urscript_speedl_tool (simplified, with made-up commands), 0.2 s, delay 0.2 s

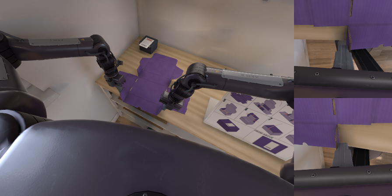R 98 567 234, -25 97 -1, 90 23 -36, 0. L -164 567 351, 15 97 -20, 87 -23 -44, 0. Base. Camera 629, 0 88 47, 100 0 0

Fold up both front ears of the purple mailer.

right: speedl(in_tool([-0.003, -0.068, 0.090, 0.03, 0.17, 0.00]), a=5)
right: rq_move(255)
left: speedl(in_tool([0.005, 0.074, 0.087, -0.08, 0.18, 0.00]), a=5)
left: rq_move(252)
set_base([0.000, 0.000, 0.00])
